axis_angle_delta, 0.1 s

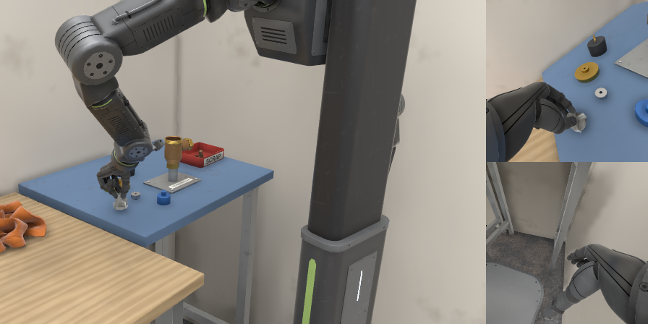R 106 -242 635, -7 36 -93, 98 -15 -13, 81, tips 13 -10 103, 18 89 104, 3 90 105, -11 90 102, -24 88 86. L 363 295 865, 3 -15 -99, -98 -20 0, 4, tips 13 -31 104, 20 -47 105, 5 -48 105, -8 -34 52, -18 -33 47. Base. Camera -701 929 1402, 67 -66 -34, -69 -72 6

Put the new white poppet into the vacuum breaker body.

right position: 0.0 0.0 0.0; rotation: 0.76 -0.65 -0.01 0.1
left position: 0.0 0.0 1.7; gripper: 0.0; thumb: 0.0 -0.8 -0.2; index: -0.1 0.5 -0.1; middle: 0.0 0.4 -0.2; ring: 0.0 0.0 -0.1; little: 0.0 0.0 -0.1
base: 0.0 0.0 0.0
